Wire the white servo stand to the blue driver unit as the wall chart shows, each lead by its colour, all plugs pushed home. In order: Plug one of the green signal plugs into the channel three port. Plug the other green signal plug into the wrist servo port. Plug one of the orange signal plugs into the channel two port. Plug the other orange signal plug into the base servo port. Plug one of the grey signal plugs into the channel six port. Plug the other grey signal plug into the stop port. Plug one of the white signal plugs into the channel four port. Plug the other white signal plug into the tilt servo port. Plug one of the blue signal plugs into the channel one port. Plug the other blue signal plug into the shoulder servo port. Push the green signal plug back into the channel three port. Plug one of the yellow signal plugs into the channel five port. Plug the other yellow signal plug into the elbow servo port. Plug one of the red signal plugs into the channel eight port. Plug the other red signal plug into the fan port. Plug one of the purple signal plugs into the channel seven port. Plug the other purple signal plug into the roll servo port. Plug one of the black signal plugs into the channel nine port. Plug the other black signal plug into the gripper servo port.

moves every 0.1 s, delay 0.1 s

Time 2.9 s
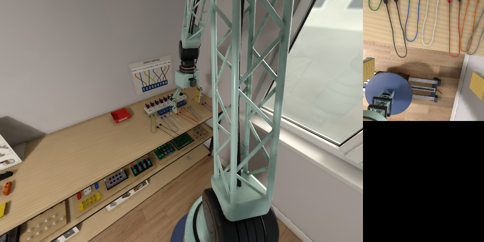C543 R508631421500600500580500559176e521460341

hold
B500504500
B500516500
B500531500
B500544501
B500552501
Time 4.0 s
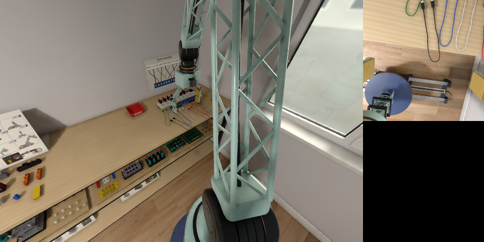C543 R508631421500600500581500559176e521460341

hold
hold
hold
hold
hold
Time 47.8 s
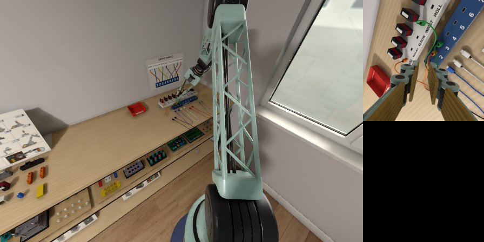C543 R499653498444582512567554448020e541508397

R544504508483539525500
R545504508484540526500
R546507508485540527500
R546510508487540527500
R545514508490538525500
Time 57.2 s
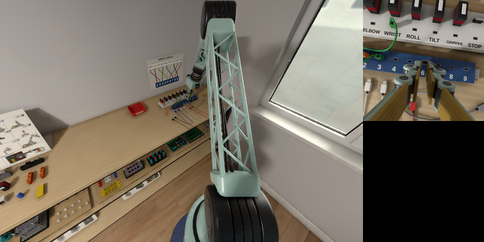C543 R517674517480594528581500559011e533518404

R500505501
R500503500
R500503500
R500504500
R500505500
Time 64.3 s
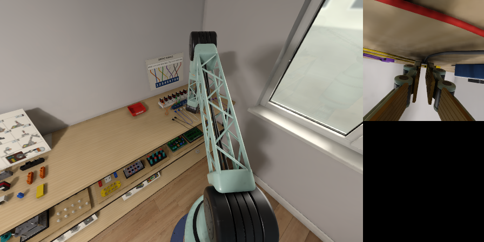C543 R554684523539534585409500542011e523542417

R500484500499501500500
R500469501498504501500
R499460502497507502500
R497464503495512505500
R495475505494516507500
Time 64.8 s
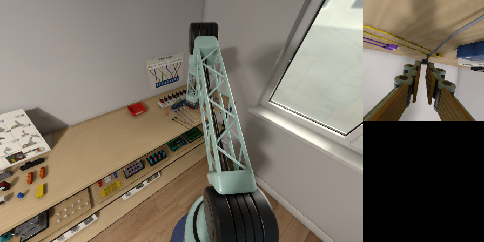C543 R554673523542536583411499546011e522532412

R494483506494519507500
R492485506495518508500
R492489506495518510500
R492490507496518512500
R492491508498518513500
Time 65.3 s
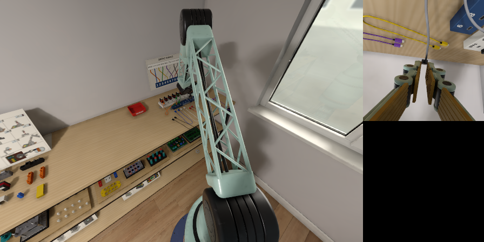C543 R552663526558550564430492570011e512523406

R491491508499517514500
R490493509500518516500
R490494510502520519500
R490496511504521520500
R489497511505523522500
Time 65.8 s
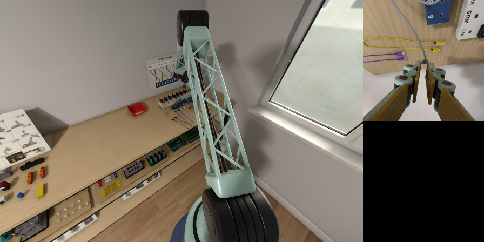C543 R547658531560568542463477590011e510525407

R487498513507525526500
R486499514509528529500
R486501516510529531500
R484505517509529533500
R485507516507527533500
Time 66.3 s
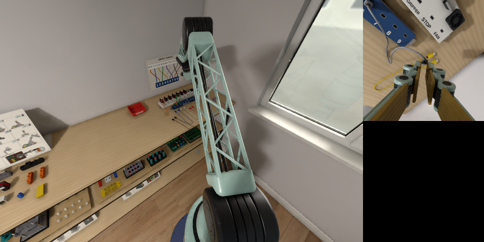C543 R539657538541587527524461589011e516530411

R486508516506523533500
R487511514505519533500
R488516513503515533500
R490520511502512531500
R495525508501507523500
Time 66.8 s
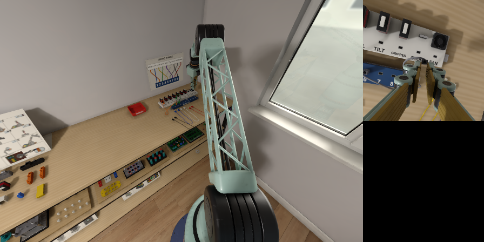C543 R530662546500597526575483564011e531537415

R499528504501503514500
R500525501
R501516498
hold
hold
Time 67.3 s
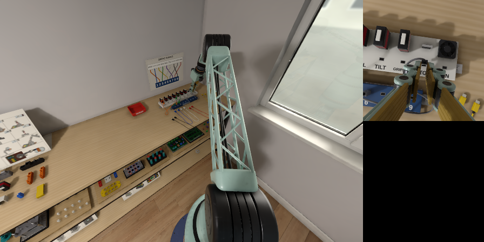C543 R528673549480594528581500559011e540545418

hold
R501502499
hold
hold
R501500500
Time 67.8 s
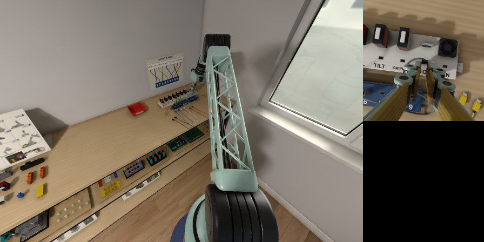C543 R528674549480594528581500559011e540545418

hold
R501501500
hold
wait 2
R499502500
R499504500
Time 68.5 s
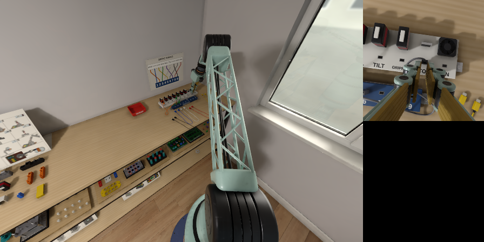C543 R529674549480594528581500559011e540545418

R499504500
R500503500
R500503500
R500504500
R500506500
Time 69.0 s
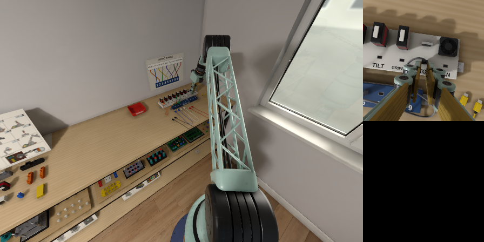C543 R528676549480594528581500559011e540546419

R500509500
R500511500
R500513500
hold
hold
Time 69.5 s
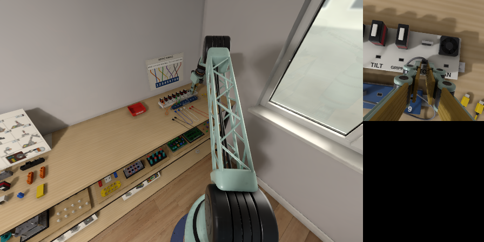C543 R529678549480594528581500559011e540547419

R500507500
hold
hold
R500505500
R500503500499500499510
R500502500499500499509
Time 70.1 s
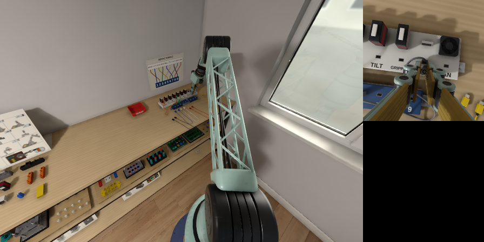C543 R529678549480594528581500559011e540547419

hold
hold
R500499500
R501493498
R503486495
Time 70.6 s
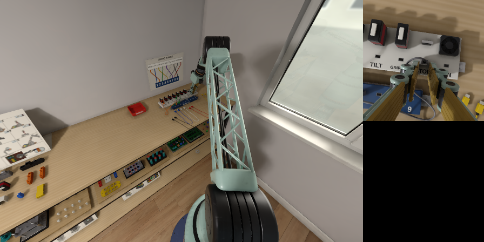C543 R529678549480594528581500559020e540547419

R506471491499501501500
R508459487498503504500
R506455478492510511500
R502459471485517519500
R497473468479523526500
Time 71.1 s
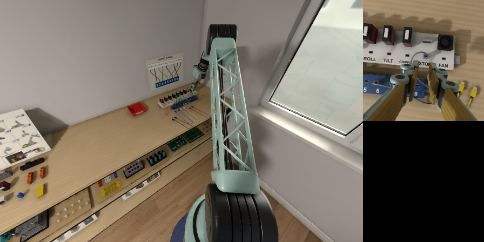C543 R531662543476593526585507553020e544534413

R493486467475527530500
R490496469474529531500
R489498470474530531500
R490497470474531531500
R490499470473531530500
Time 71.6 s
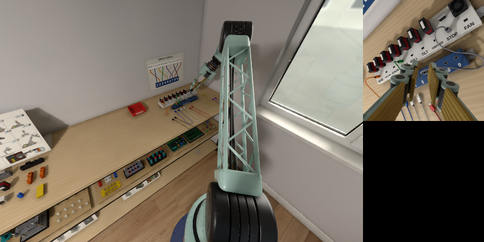C543 R528654527446583513584555501020e558533411

R490499470474531530500
R490500471474531529500
R491502471474532528500
R490504472475533527500
R490507471476533526500
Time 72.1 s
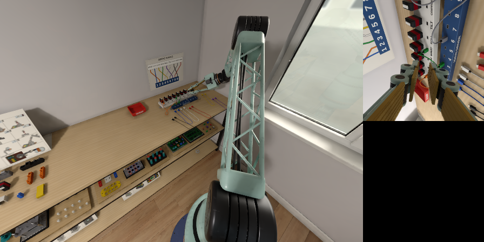C543 R522654510419552526520568429020e569528405

R491509471477532524500
R491513473479530522500
R490515474480529520500
R490520475482528518500
R490525477484527516500
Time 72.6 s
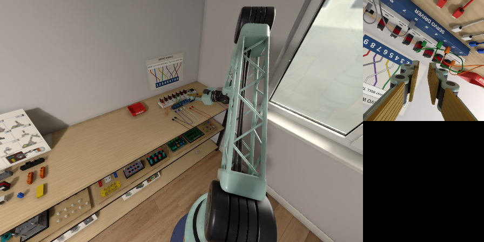C543 R517658496425534556453533418020e568521402

R490530482486524513500
R491532491491516508500
R493529500496508503500
R495521504
R497512503
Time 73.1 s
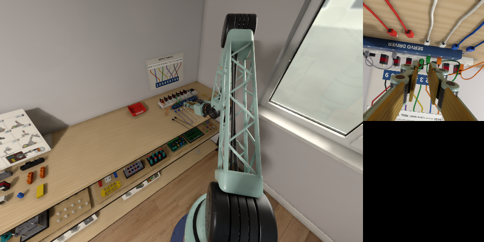C543 R513672487445534576419500441020e557528408

hold
R499502501
hold
hold
hold
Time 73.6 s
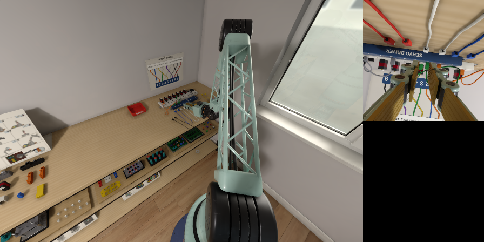C543 R512677488445534576419500442020e556531410

hold
R500499500
hold
R499499500
hold
hold
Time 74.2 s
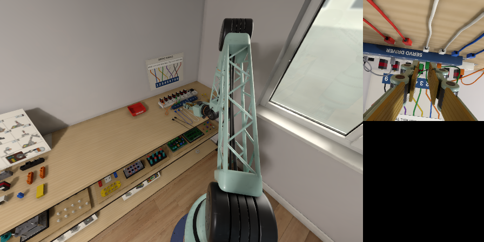C543 R512677488445534576419500442020e556531410

R498505504
R496510507
R495515508500499500500
R496515505
R498513503
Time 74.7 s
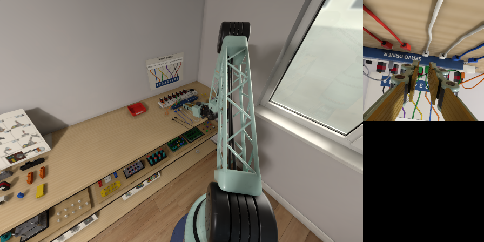C543 R510680491445534576419500441020e555534412

R499508501
hold
hold
R500500499500500500480
hold
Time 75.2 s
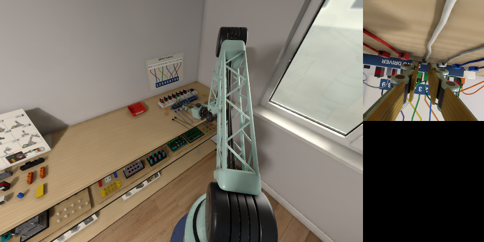C543 R510684492444534576419500441020e554538414

R500501500
hold
hold
hold
R500492500
R500482500499499500500
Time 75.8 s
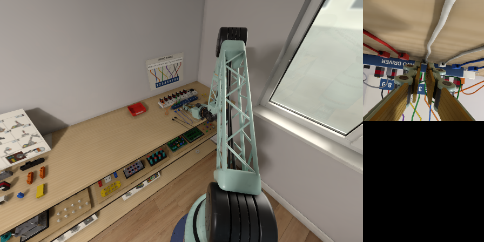C543 R510684492444534576419500441011e555538414

R499466501495496500500
R498455503490492500500
R496461505487489499500
R496475507485487498500
R497484508485487497500
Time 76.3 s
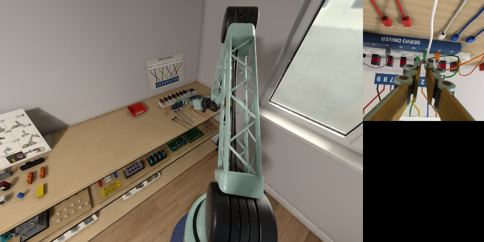C543 R509669492439540569423494436011e555519404

R498484508486488495500
R496486509487490492500
R494489512488491490500
R494490513489491489500
R493492515491491488500
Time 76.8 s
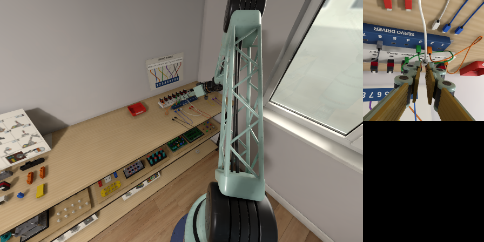C543 R506660497432562539439481423011e553511398

R492494517492491487500
R491496517491492486500
R491499515489494485500
R492502513489495485500
R493504513489496484500
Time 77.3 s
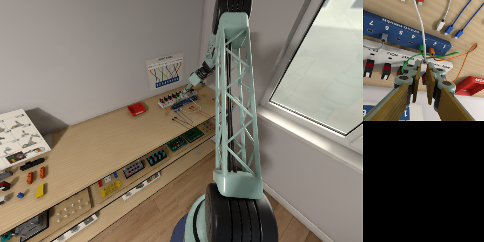C543 R502657506444582515447479418011e543514402

R493506512487499481500
R493508510485501478500
R494509509486503476500
R495509508488506476500
R495510507489508476500
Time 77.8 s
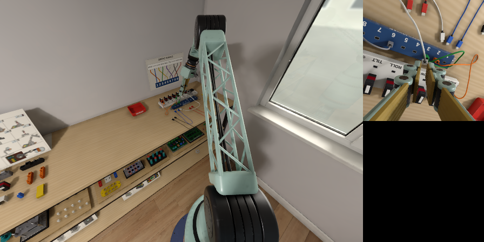C543 R500659512475596491440478423011e526530411

R495511506491508476500
R495513505492508478500
R496514503493508481500
R497519502494507484500
R498526500496505488500
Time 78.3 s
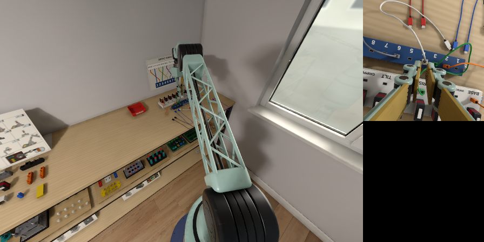C543 R498663516507597479424491435011e508558421

R498526498497503493500
R499521498498501497500
R499513498
hold
hold
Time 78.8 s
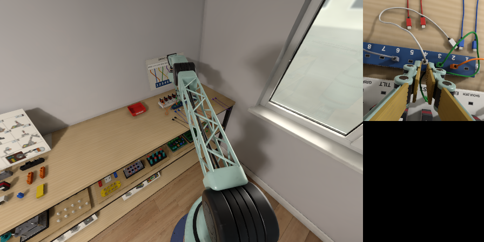C543 R498674516520594472419500441011e503579425

hold
hold
hold
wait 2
R500502500
R500505500
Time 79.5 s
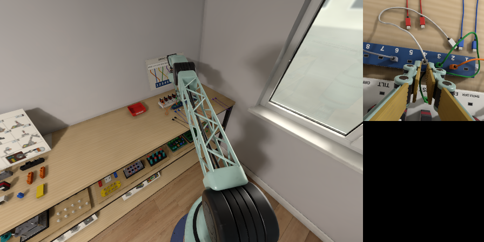C543 R498674516520594472419500441011e503578425

R500505500
R500504500
R500503500
R500504500
R500505500
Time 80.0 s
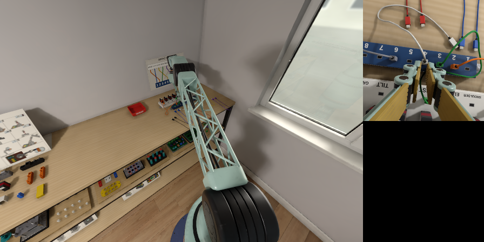C543 R498676516520594472419500441011e503579425

R501508500
R501510500
R500511500
R500508500
hold
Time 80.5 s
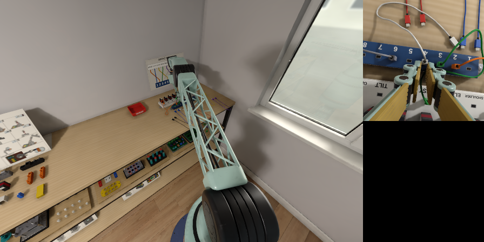C543 R498678516520594472419500441011e503582425

hold
R501504500
R501502500501500501510
R501501500501500500509
hold
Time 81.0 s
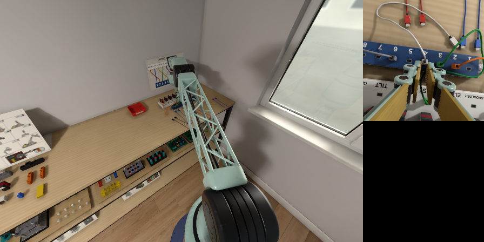C543 R498678516520594472419500441012e503580425

hold
R499498501
R499493501
R498483502500500501500
R497466504500499502500
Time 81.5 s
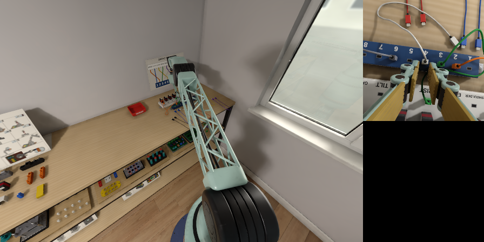C543 R498677516520594473419500441020e503579425

R496456506500498503500
R497460502500495507500
R499471498500493511500
R502477496501492514500
R503485494502490518500
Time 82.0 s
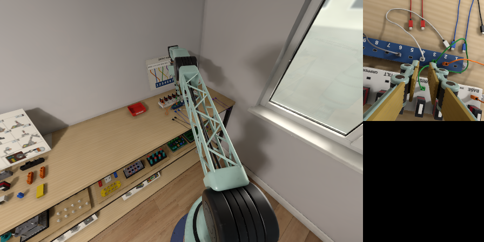C543 R496658518513596475424493435020e505568423

R505490490503489521500
R506494488505489523500
R507496486507488525500
R509497483508488526500
R510498482509490527500
